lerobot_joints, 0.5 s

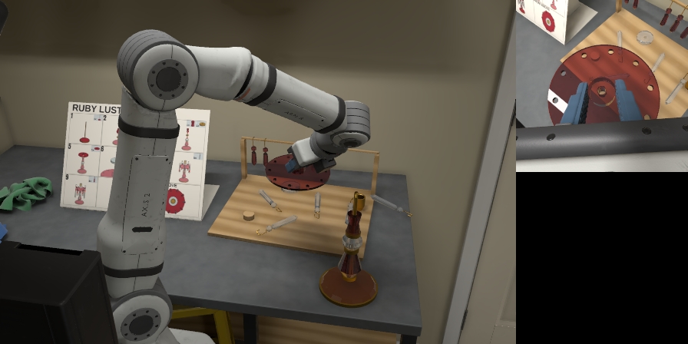R joints 52 7 112 50 72 64, 462 -233 1077, 54 47 -70, 67 -74 1, 32. Torso joints 426. Camera -516 -348 1607, 85 18 -49, 20 -98 -2
{"j1.pos": 52.1, "j2.pos": 7.5, "j3.pos": 112.4, "j4.pos": 49.8, "j5.pos": 71.9, "j6.pos": 63.7, "grip.pos": 29, "t1.pos": 425.6}

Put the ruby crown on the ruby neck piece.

{"j1.pos": 66.0, "j2.pos": 13.5, "j3.pos": 96.2, "j4.pos": 40.2, "j5.pos": 88.5, "j6.pos": 60.1, "grip.pos": 0, "t1.pos": 425.7}
